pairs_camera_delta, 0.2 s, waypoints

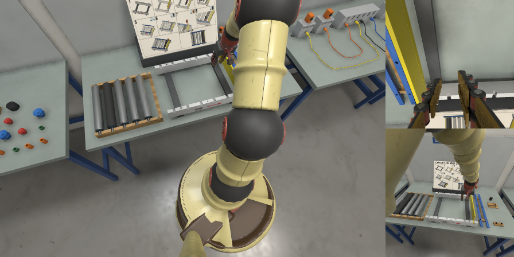R 134 -366 988, -11 8 99, -96 26 -13, 30. Base. Camera 903, 0 -44 -90

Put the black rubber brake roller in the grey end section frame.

position x=-101 y=+35 z=-4 rotation rx=-0.3 ry=-0.3 rz=-0.3 grip=+22 | base forward=+0 left=+0 turn_left=+0.0
